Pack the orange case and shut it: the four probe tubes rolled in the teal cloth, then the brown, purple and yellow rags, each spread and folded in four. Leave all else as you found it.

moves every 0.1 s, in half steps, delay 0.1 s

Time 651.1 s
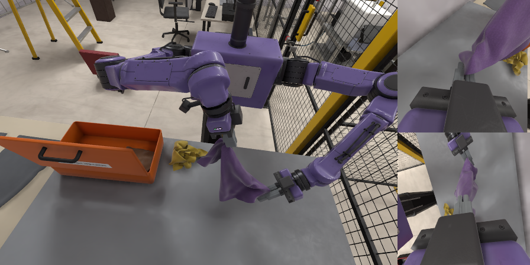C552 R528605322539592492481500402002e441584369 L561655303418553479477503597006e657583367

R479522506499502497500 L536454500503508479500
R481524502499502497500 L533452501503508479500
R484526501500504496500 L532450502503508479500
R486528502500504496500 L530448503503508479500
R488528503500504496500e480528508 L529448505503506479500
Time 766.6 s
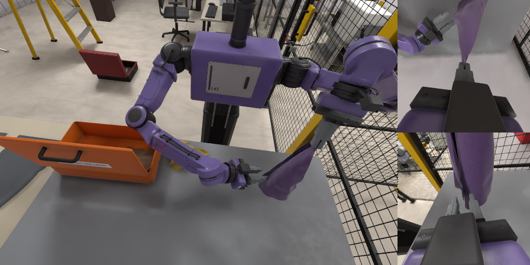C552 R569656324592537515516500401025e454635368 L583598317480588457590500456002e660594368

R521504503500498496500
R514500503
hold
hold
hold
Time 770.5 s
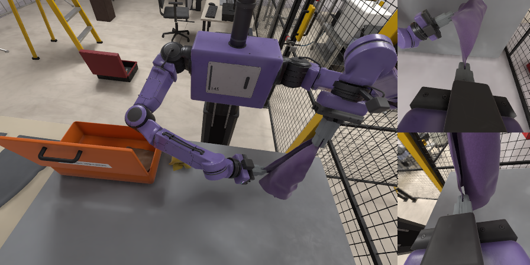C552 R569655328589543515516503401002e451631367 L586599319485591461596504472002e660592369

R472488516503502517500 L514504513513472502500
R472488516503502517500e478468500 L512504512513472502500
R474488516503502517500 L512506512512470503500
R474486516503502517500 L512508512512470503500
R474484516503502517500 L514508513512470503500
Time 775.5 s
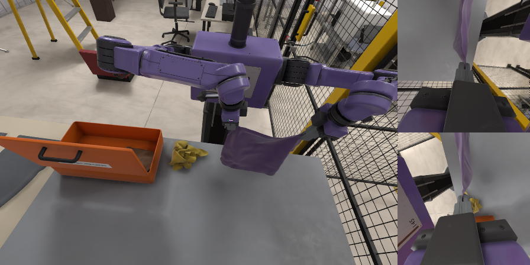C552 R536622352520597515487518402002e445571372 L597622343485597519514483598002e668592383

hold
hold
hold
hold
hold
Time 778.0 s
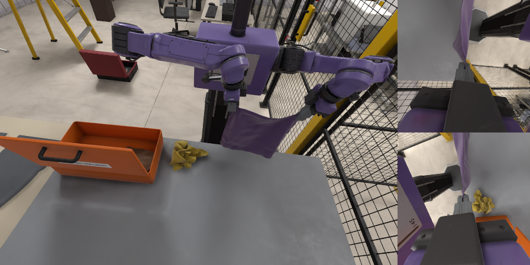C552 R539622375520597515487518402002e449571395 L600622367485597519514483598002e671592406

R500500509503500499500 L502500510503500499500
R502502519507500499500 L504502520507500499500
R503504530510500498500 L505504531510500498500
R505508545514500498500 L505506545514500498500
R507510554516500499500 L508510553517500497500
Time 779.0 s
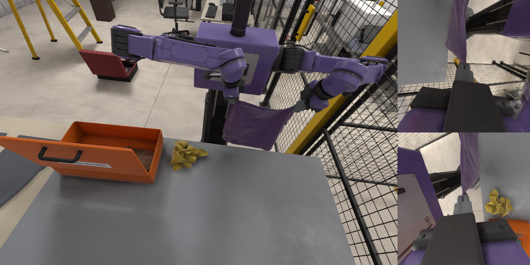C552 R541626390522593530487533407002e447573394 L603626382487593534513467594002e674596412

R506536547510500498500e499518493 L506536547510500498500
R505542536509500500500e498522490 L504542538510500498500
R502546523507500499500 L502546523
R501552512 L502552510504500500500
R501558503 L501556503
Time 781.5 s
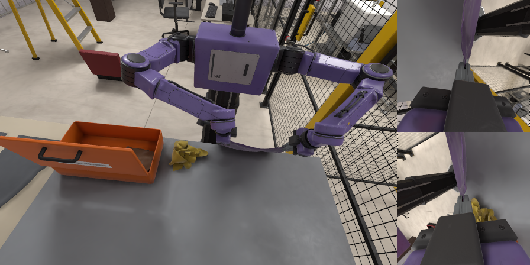C552 R537659362522593529487532406002e453592385 L599659353487593534513467594002e664595392

R493530454496500500500 L493530454493500501500e482512473
R493532454494500499500 L493530454493500501500
R493532454493500501500 L495532455493500501500
R494534457493500501500 L495534455
R494534457 L494534457493500501500
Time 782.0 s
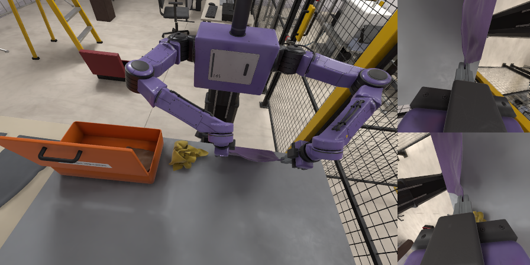C552 R535666351521594526487529405002e456597383 L598666343487594531514471595002e660597386

R494538457496500500500 L494536457
R494538457493500501500 L492536456493500501500
R494538457e515528492 L493538459
R495538460 L493538459493500501500
R493538459496502500500 L494538462
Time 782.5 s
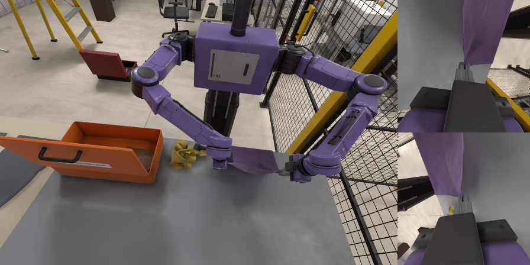C552 R534674343521595523487526404002e460601382 L596674334486595528514474596002e655599381

R494538462 L494538462
R494540462495500502500 L496540462496498500500
R496540462 L496540462
R494540462496500500500 L494540462496500500500
R494538462 L494538462496500500500
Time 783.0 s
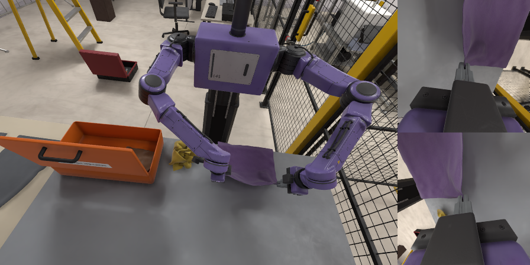C552 R533683334520596520487523404002e465607380 L595683325486596525513477596002e649603376

R493538459496500500500 L493538459e468528480
R495536460 L493536459
R496534458 L494534457
R495532455 L494532457
R495532455 L494532457
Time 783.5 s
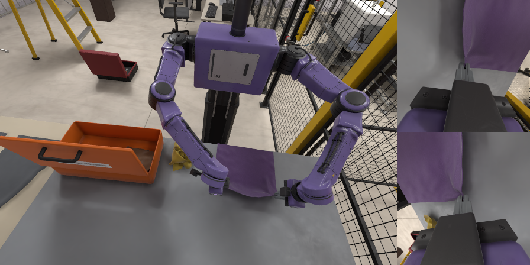C552 R532692323520596519487522403002e476615379 L594692315486596524513478597002e639610370

R495528460 L494528462
R495522469 L495522469
R497514479 L497514479
R499508488 L498508486
R498504495
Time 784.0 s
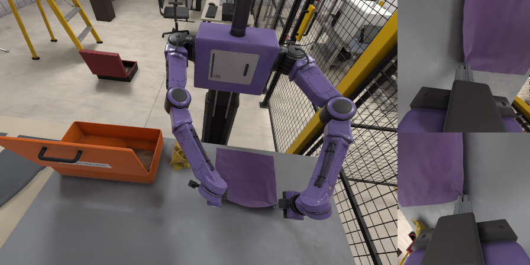C552 R531697316520596519487522403002e489620380 L593697307486596524513478597002e630614367

R499502497
hold
hold
hold
R502496501 L502496501
R501490503497500501500 L501492503497500501500
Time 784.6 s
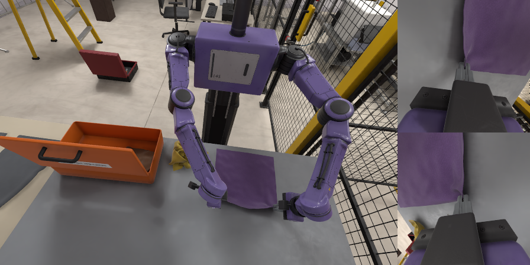C552 R530698316520596518487521403002e490621380 L592698307486596523513478597002e630614366

R500482504 L502484505
R498474508495502502500e448482493 L502474510497500501500
R500464513495500502500 L502464514497500501500
R500458518492500503500 L505458518496500503500
R500454522492500503500 L506454521496500503500
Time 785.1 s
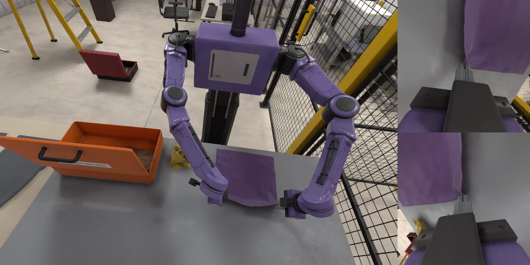C552 R531693317519597515486518403002e479615379 L593693309486597521514481597002e636610368

R501454525492500503500 L507456523496500503500e546480525
R502456528490500502500 L507456528496500503500
R501458530489500504500 L506458529494500504500
R501460534489500504500 L507460532494500504500
R502462537491500505500 L506462534495500502500
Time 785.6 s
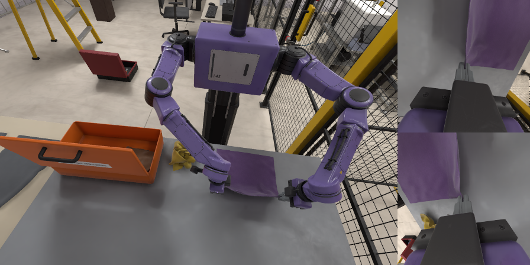C552 R531683323516598507486509401002e467606380 L595683314483597517514485598002e647604374

R503466539489500504500 L508466537493500501500
R503468539489500504500 L508468539492500503500
R504472542489500504500e471468510 L509472542492500503500
R505474545489500504500e472472511 L508474544492500503500
R505478545489500504500e474472512 L509478545492500503500
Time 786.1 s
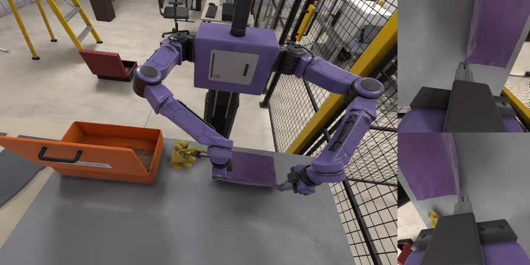C552 R532676331513599499485501401002e461598381 L596676322482598511514491599002e655601381

R504482546489500504500e480474510 L509484546492500503500
R506488547489500504500e482478509 L509488546490500502500
R506494547487500505500 L508494548489500504500
R505498549487500505500 L508496548488500503500
R505498549487500505500 L510498549488500503500
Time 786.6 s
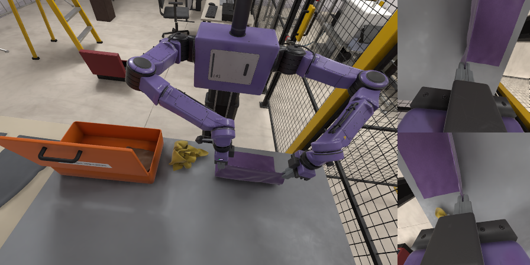C552 R533672343510599489485490402002e455592384 L598672333479598503514500599002e666601394

R505498549488498503500 L510498549488500503500
R505498549488500503500 L510500549489502504500
R505502549488500503500e498488504 L508502548489500504500
R506506547488500503500 L506506547488500503500
R506514547488500503500 L506514547486500502500
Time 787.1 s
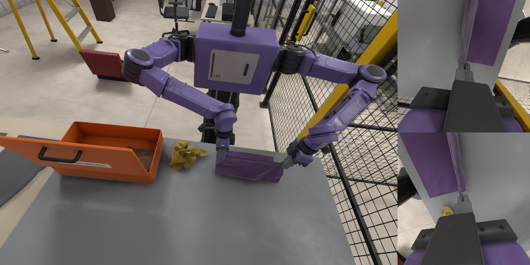C552 R535672354508597479486480403002e455587385 L600672345477597494514510599002e673603407

R506518547486500502500 L507518546486500502500
R505522545486500502500 L507522546488500503500
R506524543486500502500 L506524543488500503500
R505526540486500502500 L507528541486500502500
R505528540486500502500e523512489 L505530540485500504500
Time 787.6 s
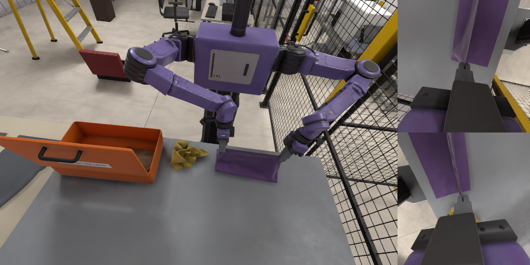C552 R536676363506595469486470406002e458586384 L601676354475596484513519597002e676605417

R504532538486500502500 L506530538483500503500
R504534538486500502500 L505534536483502503500
R504536533486500502500 L504536533483502503500
R505538531486500502500 L504538529485500504500
R503540526485500504500 L503540526485500504500
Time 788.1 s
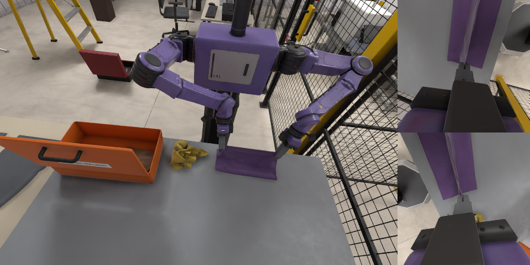C552 R537683371505591459487460410002e464589381 L603684362473592473514532594002e678607430

R502542523485500504500 L505542522483500503500
R501546521486500502500e541540489 L504544520483500503500
R501546516486500502500e538544490 L503544517482500505500e499500511
R501540512486500502500e533540492 L503540512483500503500e500496500
R500534509488500501500 L502534510486500502500e499500497
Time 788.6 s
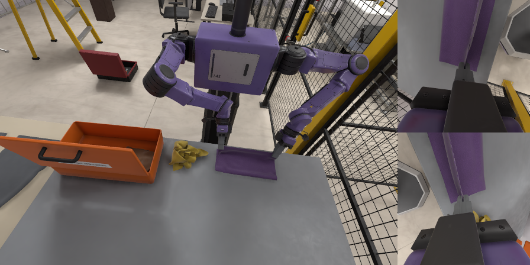C552 R538693376503586449488449415002e474597379 L603693367470587461512544589002e678607435

R499524506493500501500 L500524504
R498516504496500500500 L500514504495500502500
R499506502497500501500 L501506503
hold
hold
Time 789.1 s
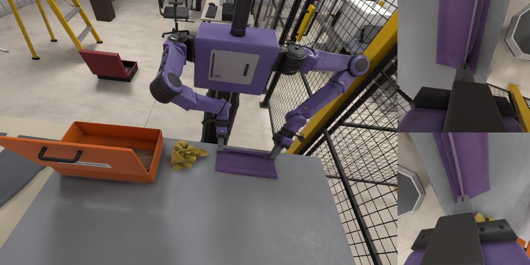C552 R538698378503582443488444418002e478602378 L603699369469584455512550586002e678607435

L501500498
hold
R498500499500500500510 L501500498500500500510
R500500500500500500507 L500500500500500500507
R500500500
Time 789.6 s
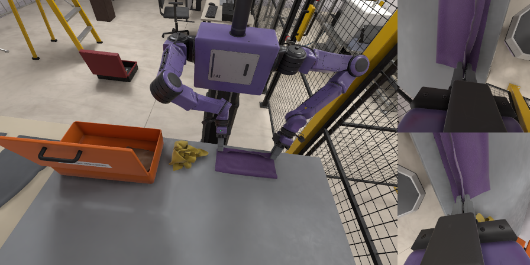C552 R538698378502582443488444418012e478602378 L604699368469584455512550586012e678607435

hold
hold
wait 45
R500500500500500500505 L500500500500500500505
hold
hold
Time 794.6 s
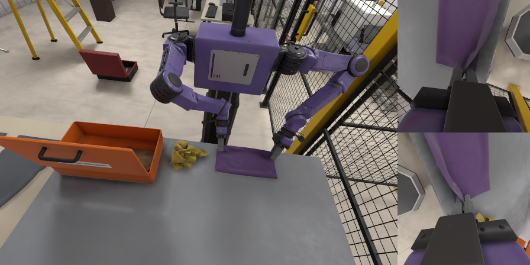C552 R538698378502582443488444418013e478602378 L604699369469584455512550586013e678607435

hold
L500498500
R498496504 L502494501503502499500
R499490506 L505488503506502501500
R498480513 L510478507513502500500
R498472517500502500503 L516468508518502500504
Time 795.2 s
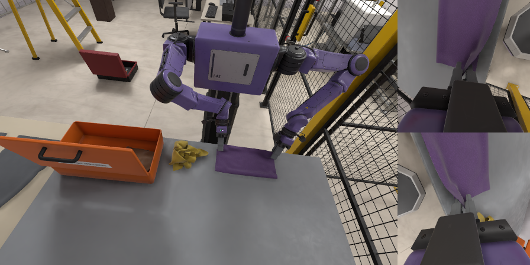C552 R538697379502582444488444418012e478601378 L605697369468585459512547587013e678606437

R497462521502506496500 L513458500527502500500
R495458520505512494506 L507452490534502499508
R491462514509518491500 L499450479539502497500
R492468507510522489503 L491450473538504494503
R492472503511522487500e466486506 L481454466532512493500
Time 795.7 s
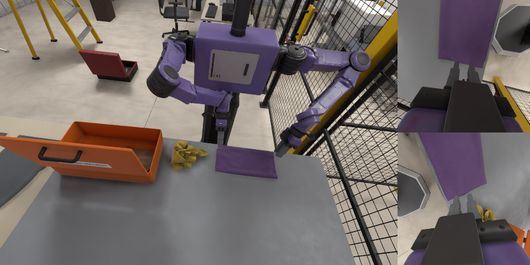C552 R537689382502584446479448417022e476596378 L606688367469593479514527595025e678605436

R494472504511522487504e462492506 L471460464524522492503
R491472505511522487500e465488508 L465468463517532493500
R491474505511522487503e467488508 L464474465510536494503
R494474504511524487500 L463478466507538495500
R494476504508524488504 L463478466504538495503
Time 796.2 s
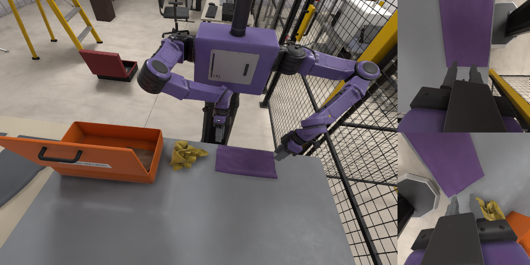C552 R535682383501589454458459419028e467592380 L599679359473596501537510592031e674605412

R496478503506524487500 L463478466504540495500
R496482503505524489504 L466478466504540495503
R499482502503524488500 L466478466504538495500
R499484502503524488503 L464478465504538495503
R501484503503524488500e494496504 L464478465504538495500
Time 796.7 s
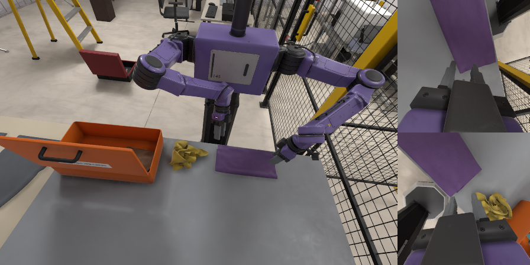C552 R534678384501590457441466427040e464590381 L592675352478597511561505579040e669604399

R501484503503526490504e493498501 L465478467505538494500
R500484500503526490500 L465482472504538495500
R500484500503526490504 L467488477504540497503e456502448
R500482500502524487500 L468496484504540500500
R499482502502524487504 L469500491504538500500
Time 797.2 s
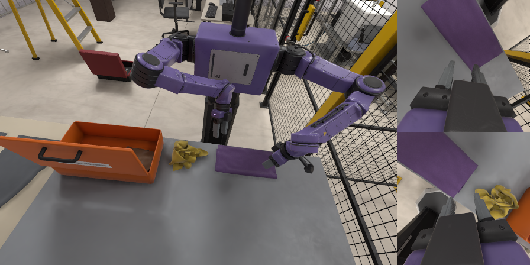C552 R535675384500591459425473440047e463589382 L584671345486597520583500556043e658602384

R499484502503524488500 L469504496504538500500
R501484503503526490503 L468504498502538501500
R501484503503526490500 L468504498502540501500
R501484503503526490504 L469504496502540501503
R499484502503524488500e488496505 L469504496504540502500
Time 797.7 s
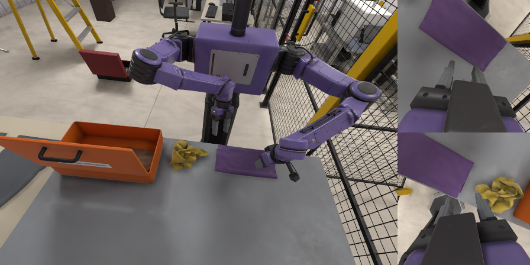C552 R535670384500592460411482457058e461585383 L576672344494596527597499525046e648603375

R499484502503524488504e488496505 L467504495504538502500e459512474
R500484500502524487500e491494505 L467504495504538502500e459514474
R500484500501524489500e496490505 L469504496502538501500
R501486503502522492500e496492503 L475504497502534501500
R501488503502518492503 L479504497502528501500
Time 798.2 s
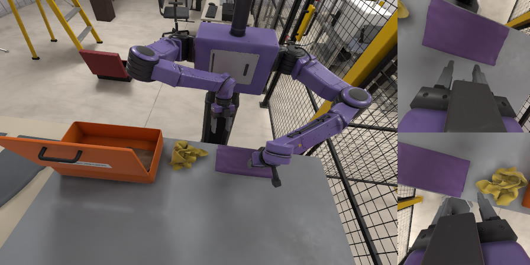C552 R535667385501592462404490473062e460584384 L569673343501595530600499498046e640605370

R500490500503512495500 L486502497502518501500
R500494500502508496500 L489500499502512501500
hold
hold
hold
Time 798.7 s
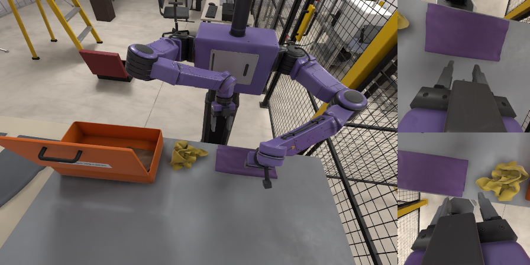C552 R535666385501593463402494480065e459583385 L567673342504595531599500486046e635606368

R500500500 L501506503498500499500
L500510504
L502520510496500500500
L502530514493500501500
L503544521488500501500
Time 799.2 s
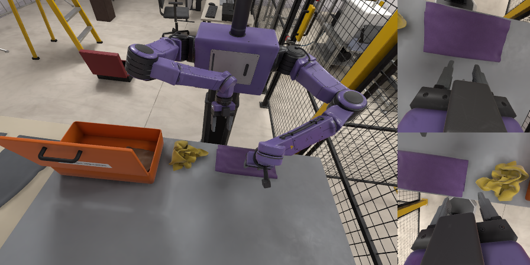C552 R535666385501593463402494480065e459583385 L567676344505596529599500486046e636606368

L505554527488500503497
L506560529488500503500
L504562529488500501500e520532514
L504564529490500502500e514536513
L503562526490500502500e510532512
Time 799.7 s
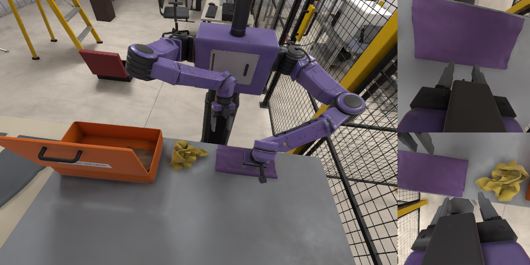C552 R535666385501593463402494480065e459583385 L568690350503598520599499486043e640613371

L502554519e506528510
L503546512
L501532507
L500522504
L499510502
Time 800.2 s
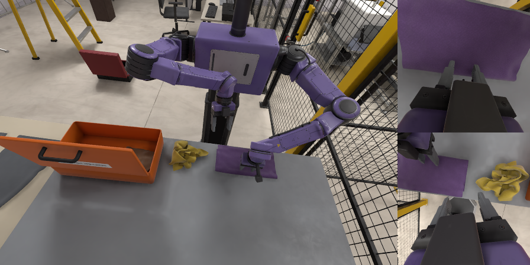C552 R535666385501593463402494480065e459583385 L568699353503599517599500486043e641618372

hold
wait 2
L500502500
hold
hold
L499502502
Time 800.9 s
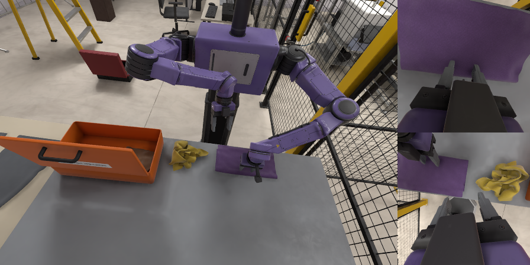C552 R535666385501593463402494480065e459583385 L568700353503599517599500486043e641618372

hold
L501502503
L502502501
L502502501500500500490
L500502500
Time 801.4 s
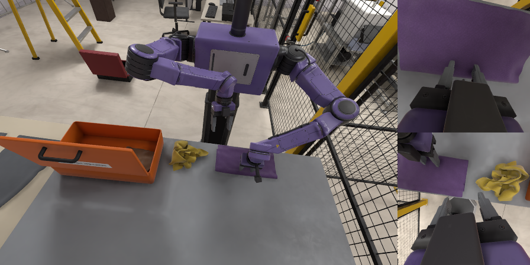C552 R535666385501593463402494480065e459583385 L568701353503599517599500486033e641619372

hold
L500502500
L500502500500500500489
hold
L500500500500500500489
L500502500
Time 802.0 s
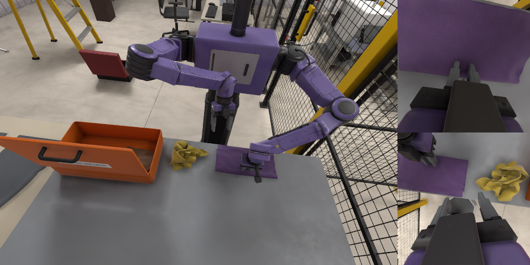C552 R535666385501593463402494480065e459583385 L568701353503599517599500486022e641619372

hold
L499502502
L499502502
hold
L500502500
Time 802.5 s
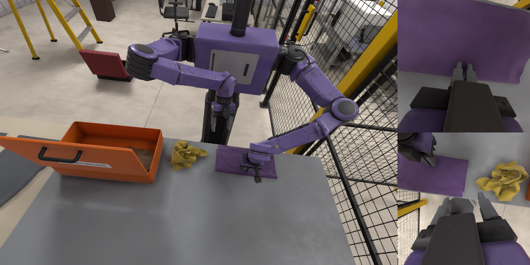C552 R535666385501593463402494480065e459583385 L568702353503599517599500486011e641619372

L500502500
L500504500
hold
L500502500500500500497
L500504500500500500509
hold
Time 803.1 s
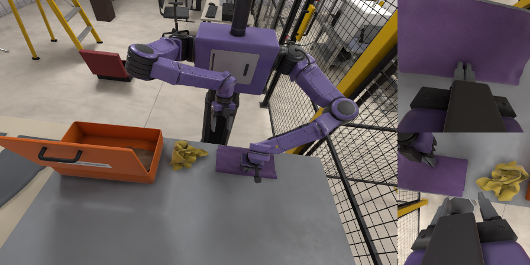C552 R535666385501593463402494480065e459583385 L568702353503599517599500486007e640619372

hold
L502502501500498500495
L502504501500498500495
hold
hold
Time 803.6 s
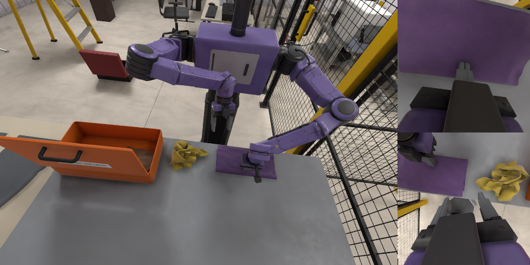C552 R535666385501593463402494480065e459583385 L568702353502599516599500487001e641619373

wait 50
R505502498500502500500 L500500500
R511506496503504499496 L499496497503502499507
R522510491505506498500 L499486493
R531516486505508498490 L499474488503502499507
R545522482508512497500 L498462481507500499500
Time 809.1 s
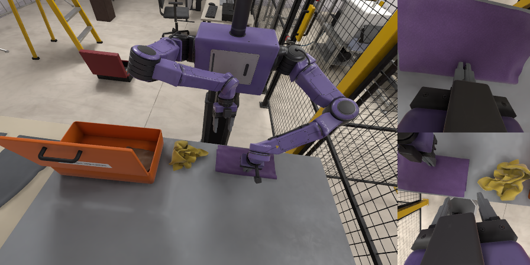C552 R538667383501594465401495484055e462584383 L568700352503598518599500486012e640618372

R553528477511516496500e547528481 L495458473514500498504
R559530471511516496500e547538481 L494462466519500498500
R560530467511516496500 L495468464523502498505
R560530464510514498500 L495474464524502496500
R560528464508514497496 L494474466527502495504
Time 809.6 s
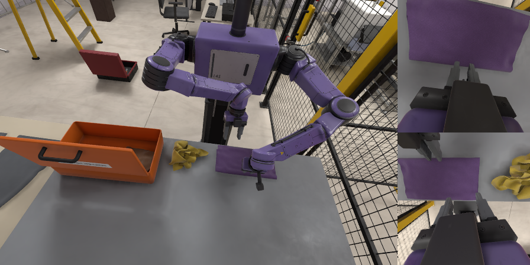C552 R551674377498596473400497496055e474591379 L567692345505595532599500485021e634614368

R560528464508514497500e551534491 L494476466527502495500
R559528466509514495500e546542493 L494476466526502497503
R557530465509514495500 L495480469524500496500
R557534465509514495500 L496484471524500496500
R548544470508512497500 L496488476524502496500
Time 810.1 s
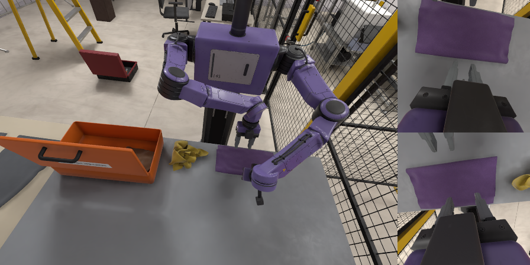C552 R564681369498598480400499507051e486599378 L566687338508586550599500484028e621614364

R539554475508510497497e538548503 L497492479524502496500
R523564480505508498497e525554503 L496494480524502496500e429518495
R511570486504506497500 L495496482525502494503
R503566490504504497500 L496498485522502495500
R502552492 L497496488518502495500
